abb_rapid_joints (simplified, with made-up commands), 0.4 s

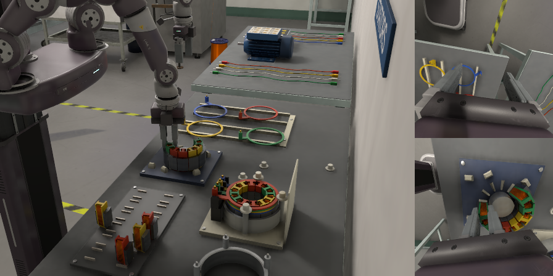R joints -27 42 27 87 1 23 100, 425 -4 68, 0 1 -100, 97 26 0, 21. L joints 50 21 24 102 0 33 -50, 297 475 189, 0 0 -100, 0 100 0, 94. Torso joints 822. Base. Camera 893 -1087 687, -27 85 -46, 95 30 -1
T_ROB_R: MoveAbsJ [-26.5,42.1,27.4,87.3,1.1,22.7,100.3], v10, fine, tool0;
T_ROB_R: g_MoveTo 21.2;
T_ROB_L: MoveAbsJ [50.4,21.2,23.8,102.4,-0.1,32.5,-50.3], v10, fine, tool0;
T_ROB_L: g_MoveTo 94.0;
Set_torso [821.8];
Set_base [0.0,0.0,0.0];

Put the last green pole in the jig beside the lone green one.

T_ROB_R: MoveAbsJ [-26.6,42.2,27.5,87.4,0.7,22.5,100.8], v10, fine, tool0;
T_ROB_R: g_MoveTo 38.2;
T_ROB_L: MoveAbsJ [50.3,21.2,23.8,102.4,-0.1,32.6,-50.2], v10, fine, tool0;
Set_base [0.2,0.2,0.0];
